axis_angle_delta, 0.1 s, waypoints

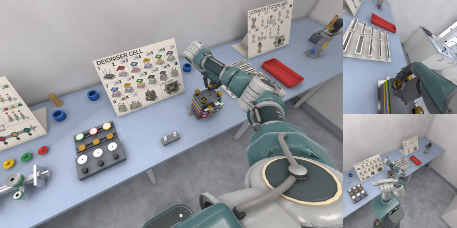R 543 -478 133, 1 -2 -100, -55 -84 1, 17, tips 16 29 124, 25 60 126, 6 60 125, -10 41 57, -22 41 51. Base. Head -27 55. Camera 119 -39 713, 51 -26 -82, -45 -89 0

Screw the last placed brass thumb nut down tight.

rotation: 0.43 0.17 0.89 1.7; gripper: 1.9; thumb: 0.0 -0.2 0.0; index: 0.0 0.0 0.0; middle: 0.0 0.0 0.0; ring: 0.0 -0.1 0.0; little: 0.0 -0.1 0.1
base: 0.0 0.0 0.0
head: 0.4 -0.1
